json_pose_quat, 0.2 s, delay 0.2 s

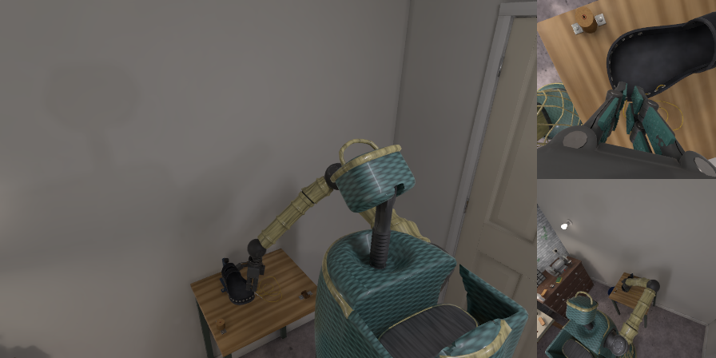R 688 146 137, 9 15 -98, 85 -53 0, 12. Camera -470 522 1313, 82 -35 -45, -42 -91 -5
{"arm": {"position": [0.688, 0.146, 0.137], "rotation": [0.044, -0.872, -0.482, -0.076], "gripper": 0.012}}

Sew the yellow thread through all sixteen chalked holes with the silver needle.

{"arm": {"position": [0.695, 0.157, 0.140], "rotation": [0.041, -0.872, -0.483, -0.072]}}
